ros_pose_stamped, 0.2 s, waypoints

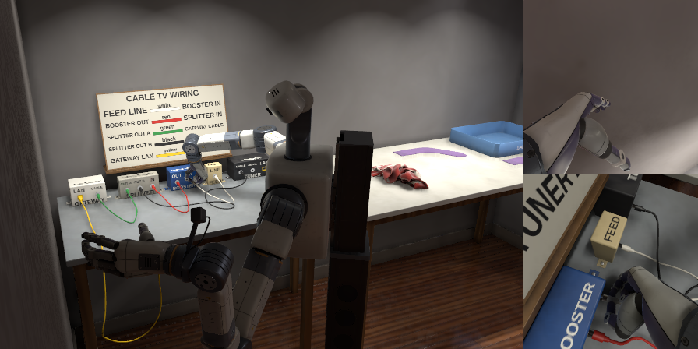R 576 -625 31, 57 -7 -82, -75 -43 -50, 0, tips 15 35 105, 19 56 108, 7 45 63, -10 43 56, -22 42 51. L 369 503 385, 75 -66 1, -66 -75 -9, 96, tips 15 12 123, 21 -106 124, 4 -106 125, -13 -107 122, -28 -104 102. Base. Camera -66 1326 849, 15 -92 -36, -99 -16 0
right_pose: {position: {x: 0.5763, y: -0.6253, z: 0.0314}, orientation: {x: -0.801, y: 0.517, z: -0.272, w: 0.134}}
right_gripper: {position: 0.0001}
right_thumb: {thumb_x: 0.0150, thumb_y: 0.0355, thumb_z: 0.1054}
right_index: {index_x: 0.0189, index_y: 0.0565, index_z: 0.1080}
right_middle: {middle_x: 0.0067, middle_y: 0.0447, middle_z: 0.0629}
right_ring: {ring_x: -0.0099, ring_y: 0.0431, ring_z: 0.0564}
right_little: {little_x: -0.0218, little_y: 0.0421, little_z: 0.0513}
left_pose: {position: {x: 0.3689, y: 0.5031, z: 0.3851}, orientation: {x: 0.645, y: -0.279, z: 0.677, w: 0.220}}
left_gripper: {position: 0.0960}
left_thumb: {thumb_x: 0.0150, thumb_y: 0.0120, thumb_z: 0.1231}
left_index: {index_x: 0.0211, index_y: -0.1056, index_z: 0.1242}
left_middle: {middle_x: 0.0040, middle_y: -0.1062, middle_z: 0.1253}
left_ring: {ring_x: -0.0126, ring_y: -0.1069, ring_z: 0.1215}
left_little: {little_x: -0.0282, little_y: -0.1044, little_z: 0.1022}
base: {forward: 0.0000, left: 0.0000, turn_left: 0.000}

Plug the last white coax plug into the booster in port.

right_pose: {position: {x: 0.5819, y: -0.6364, z: 0.0311}, orientation: {x: -0.801, y: 0.516, z: -0.271, w: 0.134}}
right_gripper: {position: 0.0000}
right_thumb: {thumb_x: 0.0202, thumb_y: 0.0540, thumb_z: 0.0947}
right_index: {index_x: 0.0224, index_y: 0.0377, index_z: 0.0952}
right_middle: {middle_x: 0.0066, middle_y: 0.0447, middle_z: 0.0628}
right_ring: {ring_x: -0.0100, ring_y: 0.0432, ring_z: 0.0562}
right_little: {little_x: -0.0214, little_y: 0.0421, little_z: 0.0516}
left_pose: {position: {x: 0.3700, y: 0.5013, z: 0.3848}, orientation: {x: 0.645, y: -0.280, z: 0.676, w: 0.220}}
